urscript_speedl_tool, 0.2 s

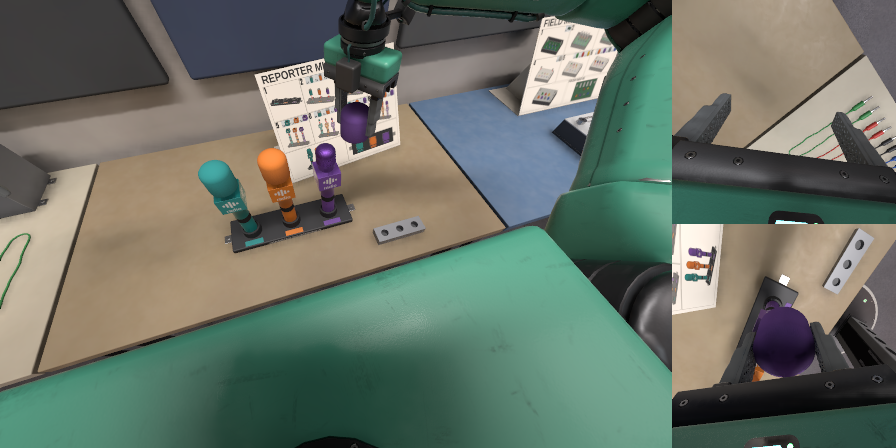R 39 271 384, 0 100 0, 80 0 -60, 56. L -555 270 171, 0 100 -1, -58 -1 -82, 110. Base. Camera 566, 0 86 50, 100 0 0

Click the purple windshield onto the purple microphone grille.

speedl(in_tool([-0.134, -0.113, -0.016, 0.00, 0.01, 0.02]), a=5) # right
rq_move(147) # right
speedl(in_tool([-0.001, 0.001, 0.001, 0.00, 0.00, 0.00]), a=5) # left
rq_move(0) # left
set_base([0.000, 0.000, 0.00])
